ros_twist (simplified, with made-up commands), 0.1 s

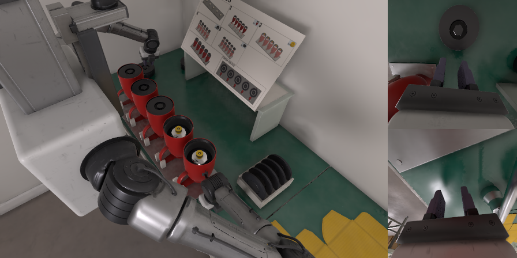R 280 -240 801, 0 0 -100, 99 -15 0, 36. L 490 594 890, -7 35 -94, 97 -20 -15, 28. Base. Camera 19 -471 1691, 38 50 -78, 80 -59 0

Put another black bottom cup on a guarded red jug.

right_twist: {linear: {x: 0.000, y: 0.000, z: 0.000}, angular: {x: 0.00, y: 0.00, z: 0.00}}
right_gripper: {position: 0.036}
left_twist: {linear: {x: 0.037, y: 0.124, z: -0.095}, angular: {x: 0.21, y: -0.36, z: 0.95}}
left_gripper: {position: 0.028}
cmd_vel: {linear: {x: 0.000, y: 0.000}, angular: {z: 0.00}}
